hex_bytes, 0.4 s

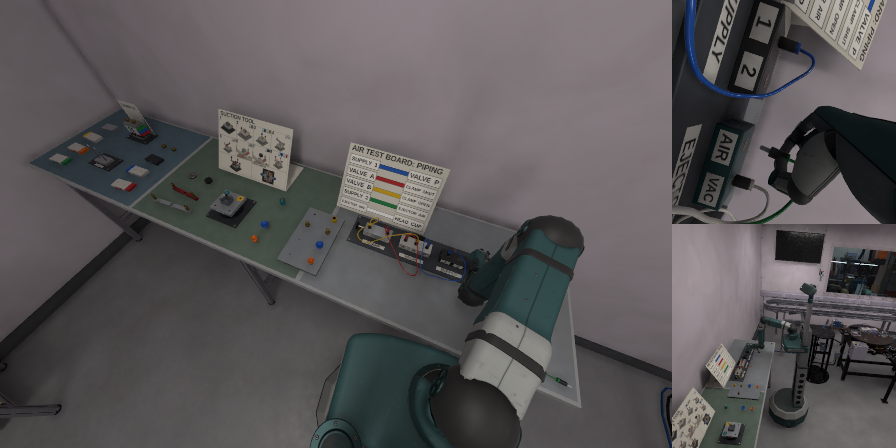R 587 850 429, 89 40 22, -17 -16 97, 2, tips 18 34 106, 19 56 108, 6 45 62. Base. Head 18 55. Camera 1799, 0 82 58, 100 0 0

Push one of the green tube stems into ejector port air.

8767E78387FC7F17FFFFF800800800800800800800800800800800800800800
